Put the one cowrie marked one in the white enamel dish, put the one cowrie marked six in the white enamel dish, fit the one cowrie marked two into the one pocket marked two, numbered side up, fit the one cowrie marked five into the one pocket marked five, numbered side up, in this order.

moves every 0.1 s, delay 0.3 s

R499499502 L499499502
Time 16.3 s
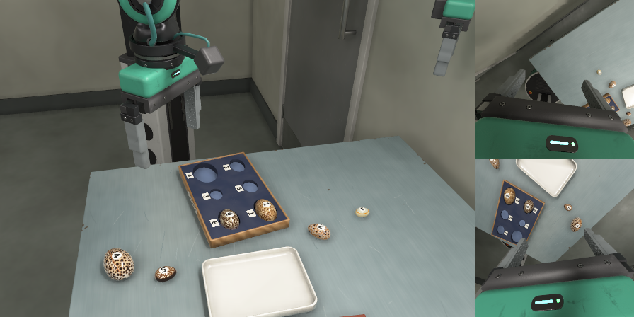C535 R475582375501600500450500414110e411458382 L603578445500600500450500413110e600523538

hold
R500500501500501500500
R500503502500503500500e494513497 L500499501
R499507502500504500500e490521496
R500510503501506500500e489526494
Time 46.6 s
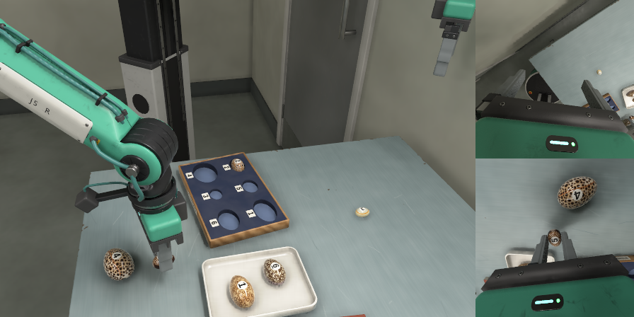C535 R469629363500600499453500589025e396519383 L603578444500600500450500413110e600523538

R518494528500482500500
R518497529500481500500
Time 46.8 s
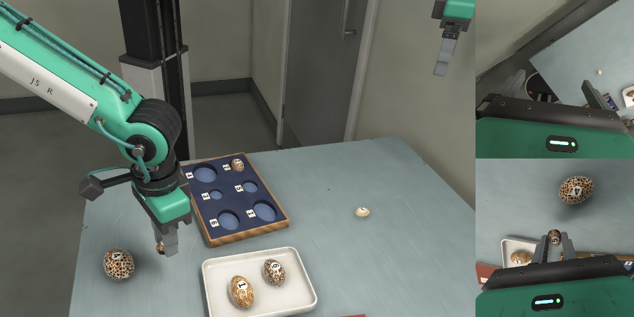C535 R471624366500600500441500581025e397514381 L603578444500600500450500413110e600523538

R518499528500481499500
R518499528500481499500
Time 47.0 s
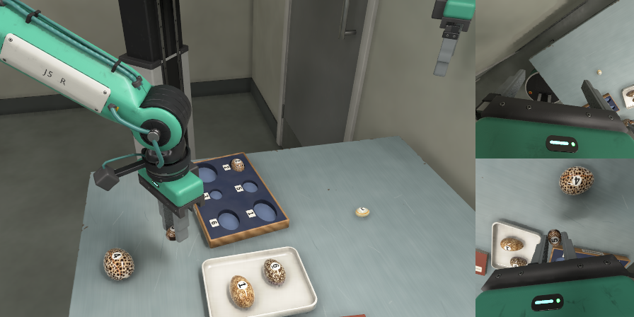C535 R475622371500600500430500572025e397516382 L603578445500600500450500413110e600523538

R518499528500482500500
R518499529500482500500
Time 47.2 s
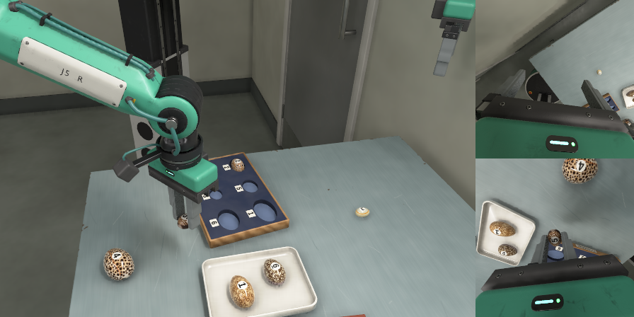C535 R479621378500600500421500561025e397521383 L603578444500600500450500413110e600523538

R518499529500482500500
R519499529500481500500
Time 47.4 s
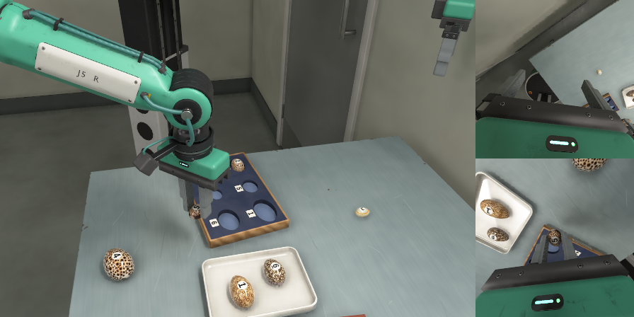C535 R483621383500600500413500549025e398527384 L603578444500600500450500413110e600523538

R519499528500481500500e516524503
R518499528500481500500
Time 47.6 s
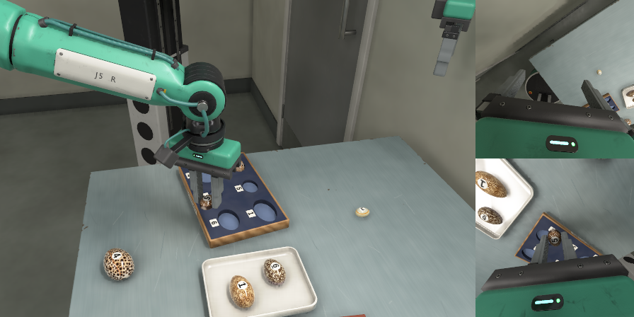C535 R487621390500600500407500536025e400533385 L603578444500600500450500413110e600523538

R517500528500482500500
R518502528500482499500
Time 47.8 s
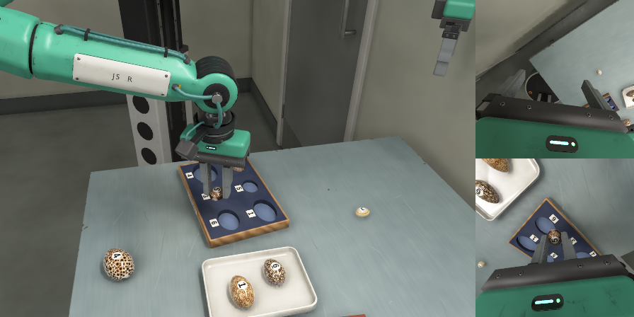C535 R491621396500600500402500522025e403539387 L603578444500600500450500413110e600523538

R518506527500482499500
R516510526500482500500
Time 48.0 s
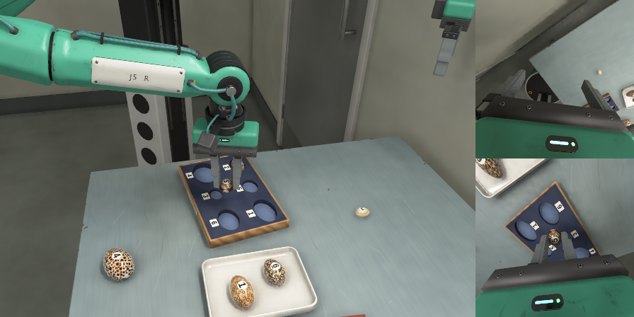C535 R497622403500600500400500504025e408546388 L603578444500600500450500413110e600523538

R513514521500483500500
R509516515500486500500
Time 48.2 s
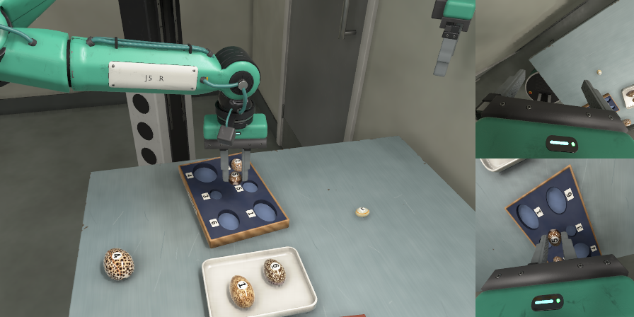C535 R500622408500600500400500494025e410549389 L603578444500600500450500413110e600523538

R504510508500492500500
R501502503
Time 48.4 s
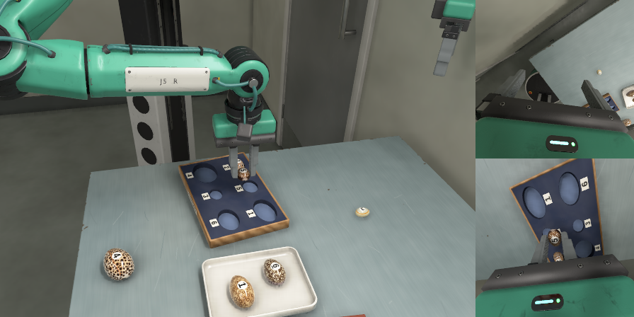C535 R504625414500600500403500476025e416556391 L603578445500600500450500413110e600523538

hold
hold
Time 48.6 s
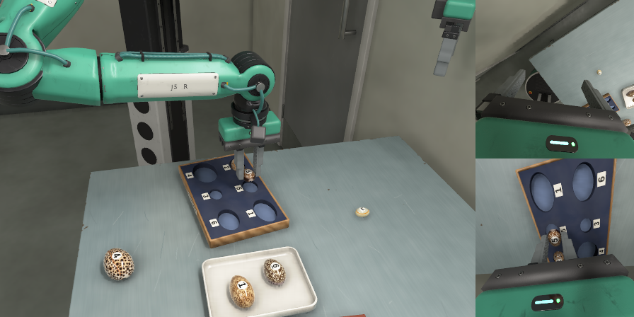C535 R506628417500600500405500468025e417558392 L603578445500600500450500413110e600523538

R500505502
R501510502
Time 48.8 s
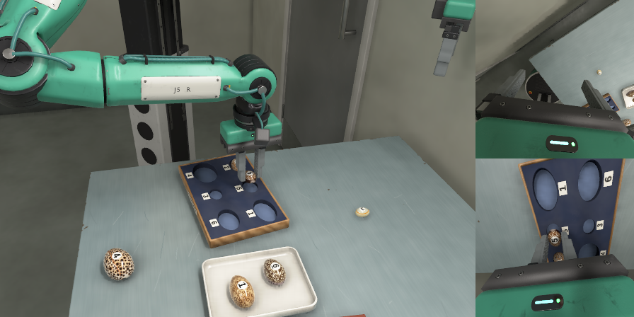C535 R506629417500600500406500466025e418558392 L603578444500600500450500413110e600523538

R501510502
R500508501
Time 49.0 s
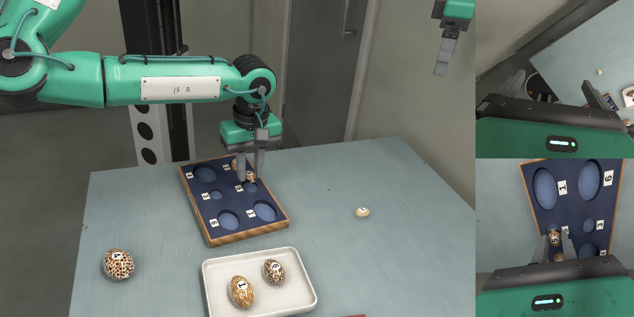C535 R506629417500600500406500466025e418558392 L603578444500600500450500413110e600523538

R500506501
R500504501
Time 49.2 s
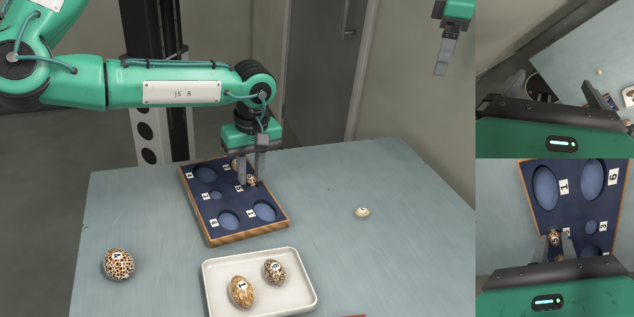C535 R506632417500600500406500466025e418559393 L603578444500600500450500413110e600523538

R499502501
R499501501500500500510
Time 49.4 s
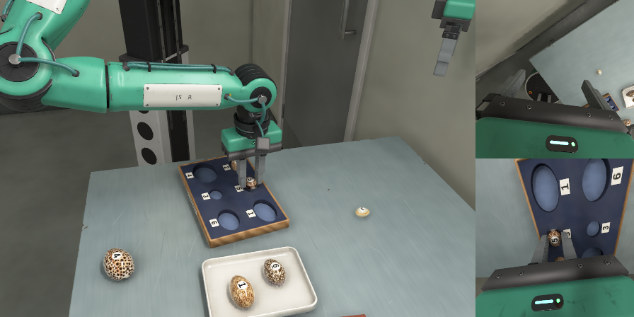C535 R506634417500600500406500466025e418561394 L603578444500600500450500413110e600523538

R500500501500500500508
R500499501
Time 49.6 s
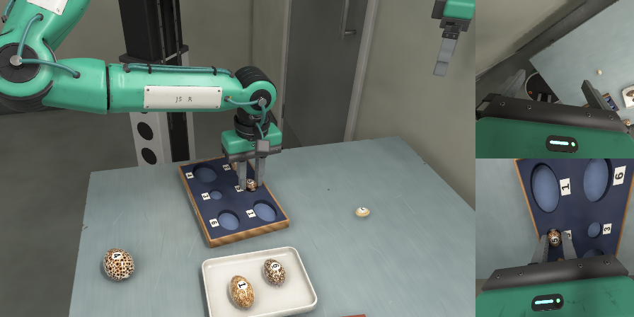C535 R506635417500600500406500466025e418561394 L603578444500600500450500413110e600523538

hold
hold
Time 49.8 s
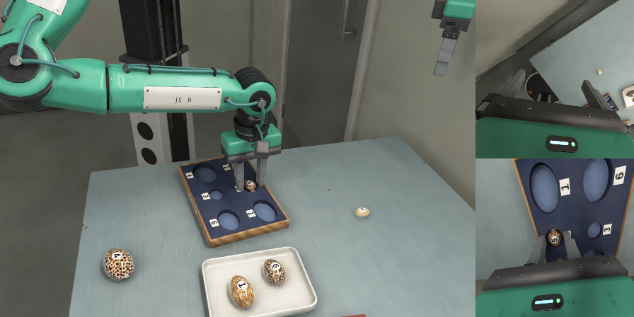C535 R506635417500600500406500466034e418561394 L603578444500600500450500413110e600523538

hold
R500490501
R500480501
R499471500
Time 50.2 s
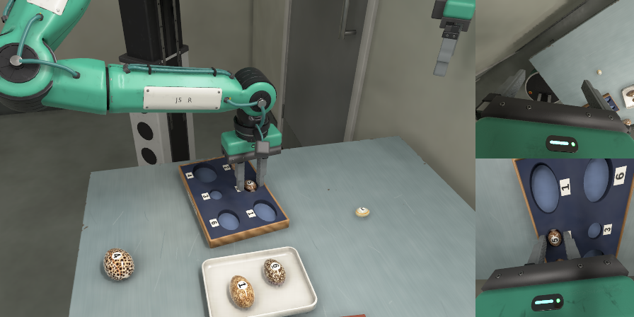C535 R506635417500600500406500466033e418561394 L603578444500600500450500413110e600523538

R499465498
R499462488
